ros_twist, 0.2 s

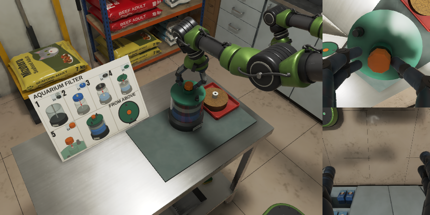R 606 -312 138, 0 0 -100, 100 0 0, 126, tips 0 -75 146, 12 74 147, -12 74 147. L 707 172 224, 15 10 -98, -83 -52 -19, 43, tips 0 31 146, 12 -29 147, -12 -29 146. Base. Camera 165 779 966, 51 -44 -74, -65 -76 0

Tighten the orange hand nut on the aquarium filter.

right_twist: {linear: {x: 0.000, y: 0.000, z: 0.000}, angular: {x: 0.00, y: 0.00, z: 0.00}}
right_gripper: {position: 0.126}
right_thumb: {thumb_x: 0.000, thumb_y: 0.000, thumb_z: 0.000}
right_index: {index_x: 0.000, index_y: 0.000, index_z: 0.000}
right_middle: {middle_x: 0.000, middle_y: 0.000, middle_z: 0.000}
left_twist: {linear: {x: -0.002, y: -0.001, z: 0.001}, angular: {x: 0.01, y: 0.00, z: 2.14}}
left_gripper: {position: 0.043}
left_thumb: {thumb_x: 0.000, thumb_y: 0.000, thumb_z: 0.000}
left_index: {index_x: 0.000, index_y: 0.000, index_z: 0.000}
left_middle: {middle_x: 0.000, middle_y: 0.000, middle_z: 0.000}
cmd_vel: {linear: {x: 0.000, y: 0.000}, angular: {z: 0.00}}
